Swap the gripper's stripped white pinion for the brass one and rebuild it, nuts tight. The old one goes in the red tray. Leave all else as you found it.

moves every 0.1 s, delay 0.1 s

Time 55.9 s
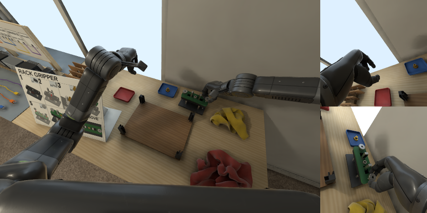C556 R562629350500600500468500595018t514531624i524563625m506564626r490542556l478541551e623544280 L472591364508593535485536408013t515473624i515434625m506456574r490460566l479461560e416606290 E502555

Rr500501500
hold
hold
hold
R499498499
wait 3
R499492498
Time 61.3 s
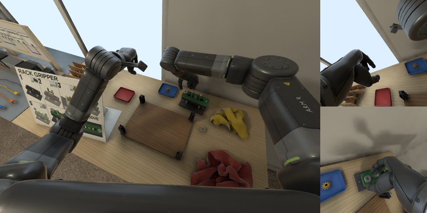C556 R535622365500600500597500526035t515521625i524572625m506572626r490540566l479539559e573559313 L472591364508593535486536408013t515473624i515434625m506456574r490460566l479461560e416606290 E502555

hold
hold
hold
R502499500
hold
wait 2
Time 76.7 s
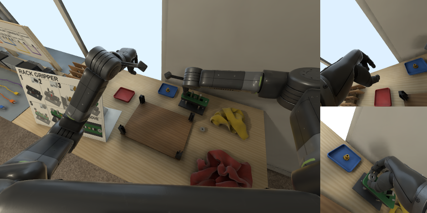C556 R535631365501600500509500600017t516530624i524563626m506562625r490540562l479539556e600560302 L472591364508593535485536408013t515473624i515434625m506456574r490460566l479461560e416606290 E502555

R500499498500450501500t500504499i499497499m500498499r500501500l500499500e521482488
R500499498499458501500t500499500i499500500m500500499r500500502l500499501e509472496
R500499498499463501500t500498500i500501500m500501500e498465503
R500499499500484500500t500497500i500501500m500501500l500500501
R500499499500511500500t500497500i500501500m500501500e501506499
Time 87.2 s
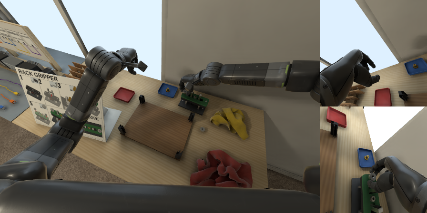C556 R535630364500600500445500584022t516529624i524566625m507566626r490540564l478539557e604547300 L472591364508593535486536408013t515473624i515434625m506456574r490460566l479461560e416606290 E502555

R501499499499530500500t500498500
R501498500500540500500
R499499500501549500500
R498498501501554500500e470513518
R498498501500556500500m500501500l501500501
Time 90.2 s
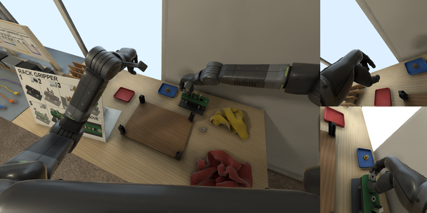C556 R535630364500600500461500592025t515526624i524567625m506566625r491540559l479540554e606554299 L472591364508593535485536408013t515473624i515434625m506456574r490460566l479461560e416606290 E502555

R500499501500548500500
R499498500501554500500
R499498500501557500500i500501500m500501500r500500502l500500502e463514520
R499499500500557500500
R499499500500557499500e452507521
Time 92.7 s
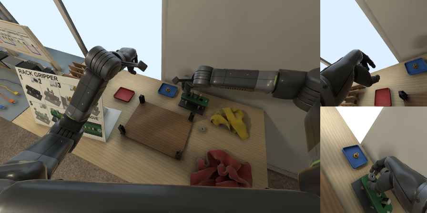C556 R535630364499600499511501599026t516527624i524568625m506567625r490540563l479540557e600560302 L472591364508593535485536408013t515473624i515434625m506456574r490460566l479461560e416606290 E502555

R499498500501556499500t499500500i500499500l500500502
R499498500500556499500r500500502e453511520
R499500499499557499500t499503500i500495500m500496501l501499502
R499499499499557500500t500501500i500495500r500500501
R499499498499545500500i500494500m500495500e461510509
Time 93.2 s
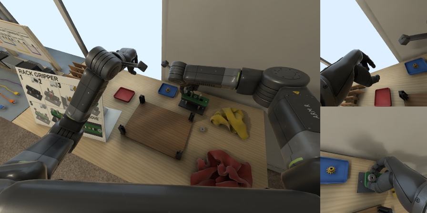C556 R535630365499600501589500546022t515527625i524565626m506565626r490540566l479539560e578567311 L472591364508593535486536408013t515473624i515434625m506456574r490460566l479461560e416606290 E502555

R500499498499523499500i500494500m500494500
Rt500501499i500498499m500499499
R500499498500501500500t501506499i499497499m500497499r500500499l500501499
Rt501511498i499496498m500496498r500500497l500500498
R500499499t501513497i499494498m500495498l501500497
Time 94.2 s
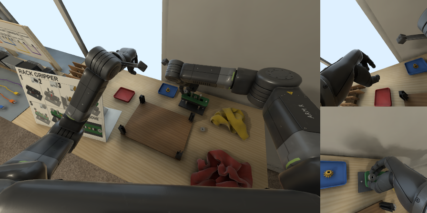C556 R535630364500600500573500568019t516529624i524563625m506561625r490540560l479539555e584564309 L472591364508593535485536408013t515473624i515434625m506456574r490460566l479461560e416606290 E502555

R500499499500445500500t500509498r500501497l500501498e543486483
R500499499500444500500t499510498i499494498m500496498
R500499498500444501500t499511498i499493498r500501498l500501498e537488480
R500499498500446501500t500508498i499495498m500497498
R500499498500452501500t500502500i500498500m500499500r500500501l500500501e519480489
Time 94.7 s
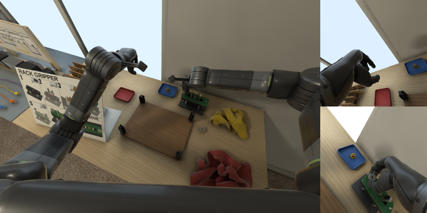C556 R535630364501600500485500599018t515530624i524563626m506562625r490541557l479540552e603558300 L472591364508593535485536408013t515473624i515434625m506456574r490460566l479461560e416606290 E502555

R500500498500459501500t501499500i500501500m500499500e506469498
R500499499500466501500t501498500m500501500e496462504
R500499499500489500500t501497500i500501500m500501500e496483503
R500499499499515500500t500497500i500501500m500502500e500510500
R500500499499530500500
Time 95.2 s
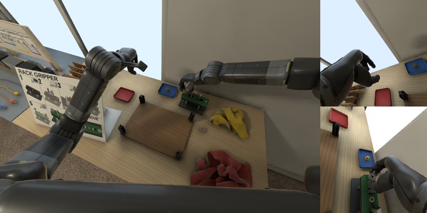C556 R535630364501600500452500588023t516527624i524566626m506565626r490541559l478540553e605549300 L472591364508593535486536408013t515473624i515434625m506456574r490460566l479461560e416606290 E502555

R501499500500540500500t500500499
R500498501501548500500t500501500
R499499500501555500500e471514517
R499499500501556500500
R499498500500557499500e457510521
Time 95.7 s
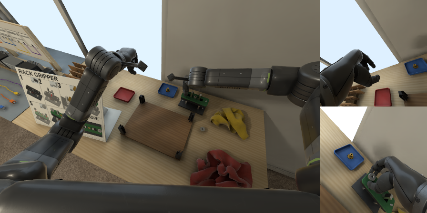C556 R535630365499600500532500595024t516527624i524567626m506566626r490541559l479540553e595557305 L472591364508593535485536408013t515473624i515434625m506456574r490460566l479461560e416606290 E502555

R499499499500556499500t499500500i499498499m500499499r500499504l500499504
R499499499500557499500t499500500i499493499m500495500r500499507l500499506
R500499499500556499500e453514512
R500499499499529500500m500496500
R499499499499487500500i500502500m500495500
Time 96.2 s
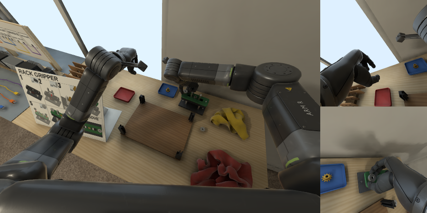C556 R536630365500600501593500537021t514526624i524562626m506562626r490540565l478539559e576563312 L473591364508593535486536408013t515473624i515434625m506456574r490460566l479461560e417606290 E502555

R500500498500456500500t501503500i500498500m500498499
R500499498500446500500t501508498i500496499m500496498r500501499l501500499e542484488
R500499498500444500500t501508498i499494499r500500497l501500497
R499499499500444500500i499494498
R499498499500444500500r500500497e539488480
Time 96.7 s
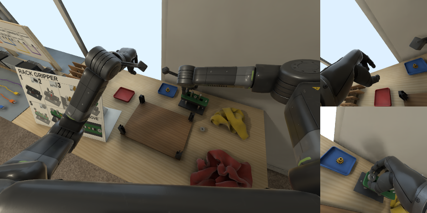C556 R535630364500600500531500595018t515529624i524563626m506560625r490540563l479539557e594557306 L472591364508593535485536408013t515473624i515434625m506456574r490460566l479461560e416606290 E502555

R500498498500444500500m500496499l500500498
R500498498500449501500t500503499i499497499m500498499l500500499e523484486
R500499498500458501500t500499500i500500501m500500499r500500501l500500501e511481493
R500499498500466501500i500501500m500501500
R500499499500475500500t500498500i500501500m500502500
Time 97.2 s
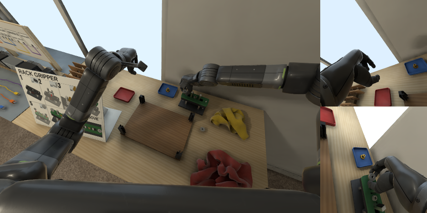C556 R535631364500600500452500588020t515528624i524565627m506562625r491540562l479539557e604549300 L472591364508593535485536408013t515473624i515434625m506456574r490460566l479461560e416606290 E502555

R499499499499499500500t500497500i500501499m500502500e503508498
R499499499499522500500t500498500i500501500e503527497
R500499499500535501500t500501500m500501500
R501498500501544500500t500501500
R500499500501552500500t500501500
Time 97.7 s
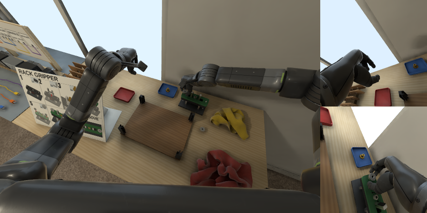C556 R535630364500600499482501598024t515527624i524567626m506564625r491540563l479539557e604557300 L472591364508593535485536408013t515473624i515434625m506456574r490460566l479461560e416606290 E502555

R499499500501556500500i499502500m500503500r500500501l500500501
R499499501500557500500e460514521
R500499501500557499500i500501499r500500501
R500499500500557499500t500501501i500493499m501497500r499500503l500500502e451508520
R500498499500557499500t500499500m501495500
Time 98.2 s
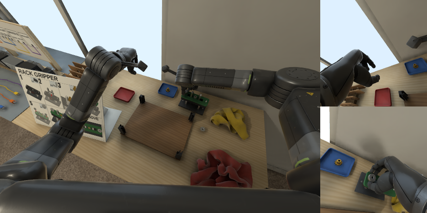C556 R535630364499600500571501570026t515526624i524567626m506567625r490540564l479539558e585564309 L472591364508593535486536408013t515473624i515434625m506456574r490460566l479461560e416606290 E502555

R500497499500553499500t500499500
R500499498499536499500i500495500m500495500e468507507
Rt500502500i500499500m500499500
Rt501507499i499497499m500497499r500500498l501500499
Rt501511498i499496498m499496498r500500497l501500497
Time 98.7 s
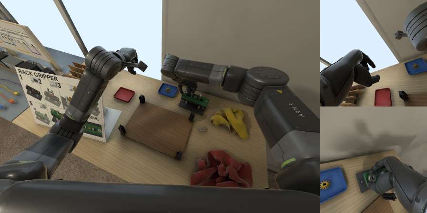C556 R535630364500600500596500527021t515527624i524562626m507563626r490540566l479539559e573566312 L473591364508593535486536408013t515473624i515434625m506456574r490460566l479461560e416606290 E502555

Rt501511498i499494498m499495498
R500499499501489500500t501511498i499493498m500494498r500500497
R500498499501468500500i499492498r500500497l501500498
R501498498500451500500l501501498
R501498498500444500500r500500497l501501498e545485487
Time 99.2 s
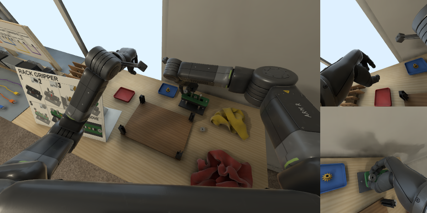C556 R535630364500600500580500560018t516529624i524562626m507562626r490540561l479540555e582564310 L472591364508593535486536408013t515473624i515434625m506456574r490460566l479461560e416606290 E502555

R500499498500443500500t500510497l500500498
R500499498500445500500t499510497r500501497l500500498e542485482
R500499498500444500500
R501499498500444501500r500501498l500501498
R501499498500448501500t499505499i499496499m500497499l500500499e525485485
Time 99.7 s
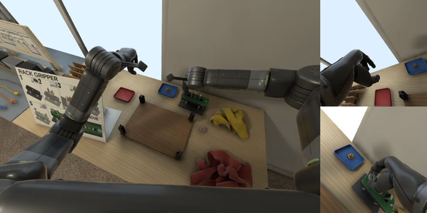C556 R535630364501600500494500600018t516529624i525562626m507562626r490541558l479540553e602558301 L472591364508593535485536408013t515473624i515434625m506456574r490460566l479461560e416606290 E502555

R501499498500455501500t501500500i500499500m500499500r500499501l500500501e514479492
R501499498499461500500t500499500i500501500m500501500
R501499499500478500500t500498500i500501500
R500500499500506501500t500497500i500501499m500501499e502508498
R500500498500527501500t500496500i500502499m500502499
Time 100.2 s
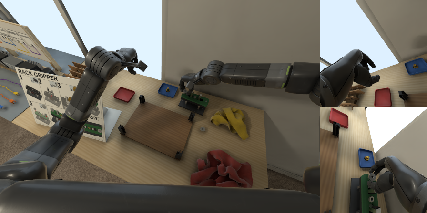C556 R535630364500600500449500586022t516527624i525565626m507564626r490540559l478540554e606552299 L472591364508593535485536408013t515473624i515434625m506456574r490460566l479461560e416606290 E502555

R500499499500539500500t500498500i499502499m500503499
R500499500500548500500t501500500
R499498501500554500500t500501500m500501500
R499499501501557500500i500502500m500501500r500500502l500500501e463512521
R499499500501557499500
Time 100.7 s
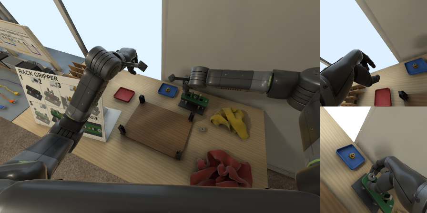C556 R535630364499600500528500596026t516526624i524567625m507567625r490540560l478540554e596560304 L472591364508593535485536408013t515473624i515434625m506456574r490460566l479461560e416606290 E502555

R499499500500557499500i500501500r500501503l500500502
R499499499499557500500t499504500i499495500m500495500r500501506l501499505e452514517
R500499499499557500500i499495500
R500498498500537499500t499504500i500495500
R500499498500496499500t500499500i500495500m500495500r500500501
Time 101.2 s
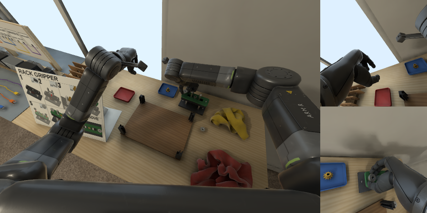C556 R535630364499600500592500538021t515528624i524564625m507564625r490540566l479539559e577566311 L473591364508593535486536408013t515473624i515434625m506456574r490460566l479461560e417606290 E502555

R501499499500461499500t501500500i500499500m500499500e530488493
R501499499500446500500t501504499i499498499m500498499r500500499
R500499498500444500500t501511497i499497498m500498498r500500497l500500498
R500499499500444500500t500513497i499495498m500496498e542486482
R500499499500444500500t499511497r500500497l501500497
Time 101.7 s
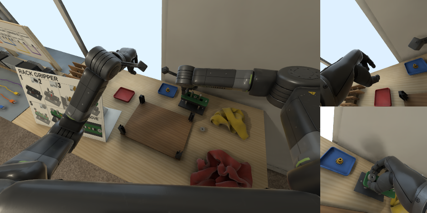C556 R535630364500600500534500594019t516530624i523564625m507563625r490540564l479539558e594561305 L472591364508593535485536408013t515473624i515434625m506456574r490460566l479461560e416606290 E502555

R500498499500445500500m499495498r500500497
R500498499500447501500t500505499i500497500m500497499r500500499l500500499e525485485
R500499499499454501500t501500500i500499500m500499500r500500501l499500501e514479492
R500499498499459501500t501498500i500501500m501501500
R500499499500477501500t500498500i500501500m500501500
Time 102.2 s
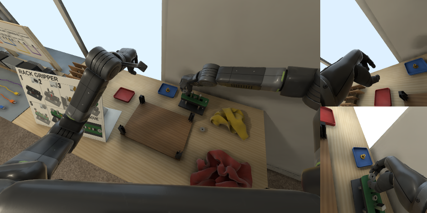C556 R535630364501600500450501587020t516529624i524565625m506565626r490540563l478539557e605552299 L472591364508593535485536408013t515473624i515434625m506456574r490460566l479461560e416606290 E502555

R500499499500505501500t500498500i500501500e501507499
R500499499500527501500m500500499
R500499499500539500500
R500498500500548500500
R499499500500554500500i499500499
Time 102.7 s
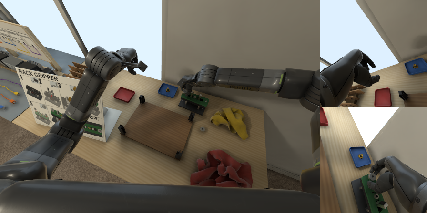C556 R535630364500600499490501599024t516528624i524567626m507566625r490540563l478539557e603558300 L472591364508593535485536408013t515473624i515434625m506456574r490460566l479461560e416606290 E502555

R499499500501556500500i499499499e464513520
R499499500500557499500t499500500m500501500r500500501l501500501
R499498500500557499500e452511521
R499499499499556499500t499499501i501497501m500496501r500500502l501500502
R499499499500556499500m500496501
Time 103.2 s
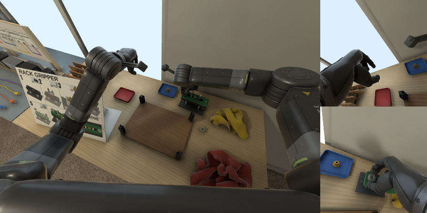C556 R535630364499600501577500564024t515526624i523565625m507566625r490540565l479539558e584565309 L472591364508593535486536408013t515473624i515434625m506456574r490460566l479461560e416606290 E502555

R499499499499546499500i500497500m500496500l500500501
R500500498499526499500t500501500i500494500m500497500e477504505
Rm500499500
R500499498t500505499i500499500m500498499
Rt500509498i499499499m499496498r500500499l500500499
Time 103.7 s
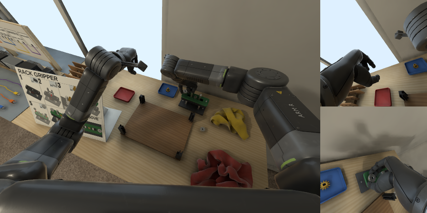C556 R535630364500600500596500527021t515527625i525561626m507563626r490540566l479539559e573567312 L472591364508593535486536408013t515473624i515434625m506456574r490460566l479461560e416606290 E502555

R499499498500497500500t501513497i498496498m499494497r500500497l500500497
R500499499500480500500t501510498l501500497
R501498499500460500500i499493498r500500497
R501498499500448501500t500507498i499494498r500500497l501501498e543485489
R501498499500444501500t499507498i499495498m500496499l500500498
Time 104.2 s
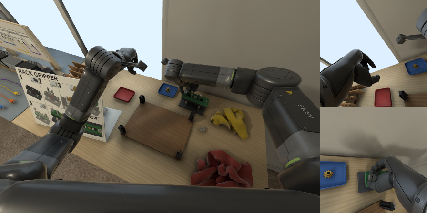C556 R535630364500600500575500567018t516529625i524562626m506562625r490540562l479539556e584564309 L473591364508593535485536408013t515473624i515434625m506456574r490460566l479461560e416606290 E502555

R501498498500444500500t499508498i499495498r500500497l500500498
R501499498500445500500t500510497m500496498r500500497l500500498e541487481
R501499499500444500500t500511497i499494498m500494498l500501498
R501498499500445501500r499501498l500501498
R501498498500451501500e520482488
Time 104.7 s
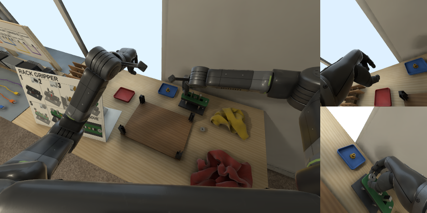C556 R535630364501600500486501599018t515530624i524563625m506562626r490540558l479540553e603558300 L472591364508593535485536408013t515473624i515434625m506456574r490460566l479461560e416606290 E502555

R501498498500457501500i499493498r500501499l500501499
R501498499500463500500e503478499
R501497500500477501500t500509498r500501499l500501499
R501496500
hold
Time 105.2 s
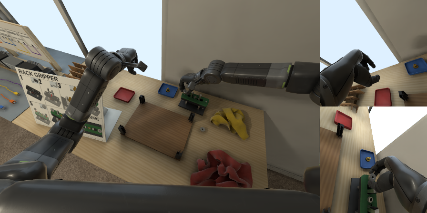C556 R535629364500600500439500579018t515530624i524562625m506562626r490542557l478542551e606550299 L472591364508593535485536408013t515473624i515434625m506456574r490460566l479461560e416606290 E502555

Rt500506498i499495499m501495498r500501499
Ri499496499
Rm500496498
Rt500508498
hold
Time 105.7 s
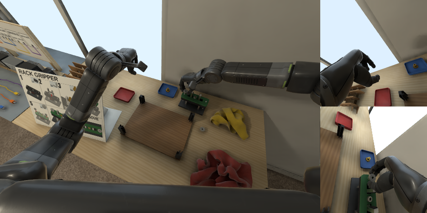C556 R535629364500600500439500579018t514528624i524561625m506562625r490542556l478542551e606550299 L472591364508593535485536408013t515473624i515434625m506456574r490460566l479461560e416606290 E502555

R500498499
R499498499
hold
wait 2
R500493499
R497488499
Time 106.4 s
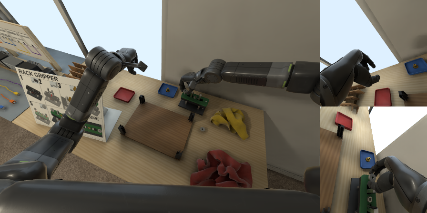C556 R535629364500600500439500579018t514528624i524561625m506562625r490542556l478542551e606550299 L472591364508593535485536408013t515473624i515434625m506456574r490460566l479461560e416606290 E502555

R486488498501504500500
R471492496500508500500
R459501495500512500500
R454511496500515500500
R459526496500516500500
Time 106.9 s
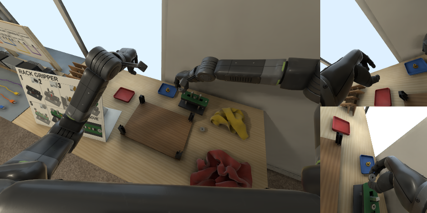C556 R523627363500600500449500586018t514528624i524561625m506562625r490542556l478542551e597552305 L472591364508593535485536408013t515473624i515434625m506456574r490460566l479461560e416606290 E502555

R468535497500515500500
R477538497501513500500t501509498e470530510
R482535497501511500500t501510498i499495499
R490530497501507500500t501512497i499495498m500495498
R496524498t501511497
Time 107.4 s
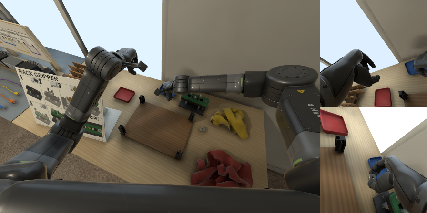C556 R509644362500600500470500596018t514529624i524562625m506562625r490542556l478542551e584566309 L472591364508593535486536408013t515473624i515434625m506456574r490460566l479461560e416606290 E502555

R500516499t501507499i499496499m500496499
R501508500t501505499i499497499m500497499
Rt500502500i500499500m500499500
R500500499t500500499i500501500m500501500
Rt500499500i500501500
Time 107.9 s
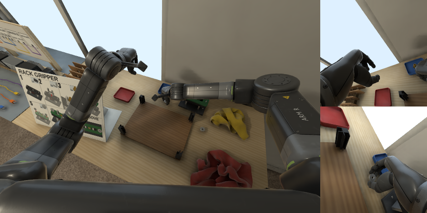C556 R509650362500600500471500596019t515528625i524562625m506562626r490542556l478542551e583570308 L472591364508593535485536408013t515473624i515434625m506456574r490460566l479461560e416606290 E502555

Rt500498500i500502500m500502500
Rt500498500i500502500m500503500
Rt500495500i500507500m500507500r500499501l500499501
Rt500494500i500509500m500509500r500497503l500500503
Rr500498506l500499503
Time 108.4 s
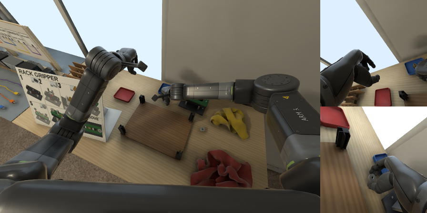C556 R509650362500600500471500596029t514524624i524567625m506568626r490542556l478541551e583570308 L472591364508593535486536408013t515473624i515434625m506456574r490460566l479461560e416606290 E502555

Rl501498506
hold
Rt501500500r500500502l500500503
R500497499t501498500i499502500m500502500r500500502l500500502
R501486499t501493500i499507500m500507500r500500502l500500502
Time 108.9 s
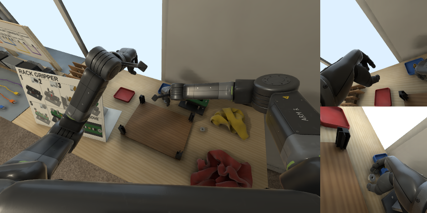C556 R509650362500600500471500596038t515521624i524573625m506573626r490540563l478540558e583570308 L472591364508593535486536408013t515473624i515434625m506456574r490460566l479461560e416606290 E502555

R504473498501501500500t500487500i500513500m500512500r500500502e508484501
R514463496505509502500t500486500i500513500m500513500r500500502e519482497
R525458494509517504500
R533455492512522505500
R538453492513524505500
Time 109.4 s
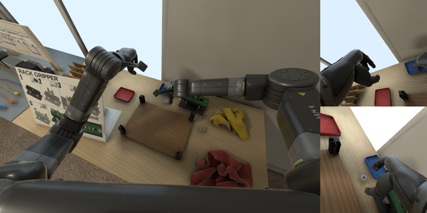C556 R516635361497600509486491599067t515506624i524588625m506588626r490540566l478539560e593563305 L472591364508593535486536408013t515473624i515434625m506456574r490460566l479461560e416606290 E502555

R543462492508525504500e527490486
R550473492501526502500e525488486
R555485493493526501500e523488486
R556494493488524500500e521491486
R547499494488520499500e516494489
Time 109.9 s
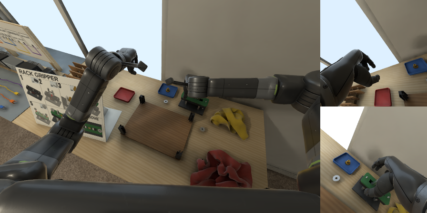C556 R539621358498599514530487595069t515505624i524588625m506588626r490540566l478539560e606558298 L472591364508593535485536408013t515473624i515434625m506456574r490460566l479461560e416606290 E502555

R535499495489514499500e511495492
R518498497493508499500e504497497
Re500498500
hold
hold
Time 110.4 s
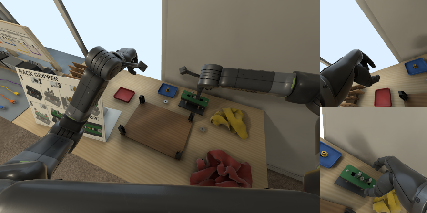C556 R551621356501600502546498589069t515505624i524588625m506588626r490540566l478539560e609557296 L472591364508593535485536408013t515473624i515434625m506456574r490460566l479461560e416606290 E502555

hold
R500511500
R501522500
R500528500
R500525499
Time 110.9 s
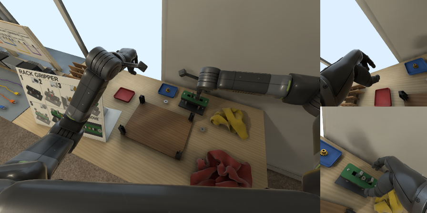C556 R552627356501600501546498589069t515505624i524588625m506588626r490540566l478539560e608561296 L472591364508593535485536408013t515473624i515434625m506456574r490460566l479461560e416606290 E502555

R500522499501500500500
R500516499e497506501
R499509499
hold
hold
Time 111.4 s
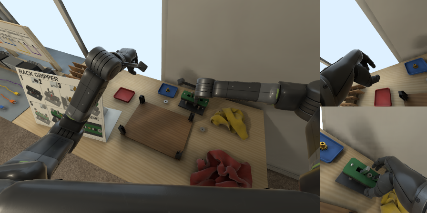C556 R551635356501600502546497589069t515505624i524588625m506588626r490540566l478539560e606564297 L472591364508593535485536408013t515473624i515434625m506456574r490460566l479461560e416606290 E502555

R500499499t500503500i500497500m500497500
Rt500505500i500495500m500495500
Rt500505500i500495500
Rt500505500i500495500m500495500
Rt500504500i500495500m500495500
Rt500504500i500495500m500495500
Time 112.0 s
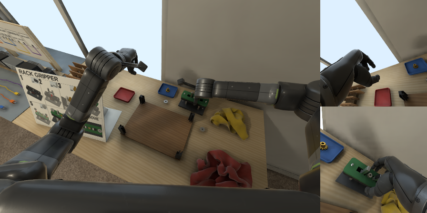C556 R552635356501600502546497589057t515510624i524582625m506582626r490540566l478539560e607564297 L472591364508593535485536408013t515473624i515434625m506456574r490460566l479461560e416606290 E502555

Rt500504500i500495500m500494500
Rt500504500i500495500m500494500
Rt499500500i500499500m500499500
Rt500506500i500498500m500498499
Rt501512499i500496499m500495498r500500497l501500497
Rt501516498i499494499m500493498
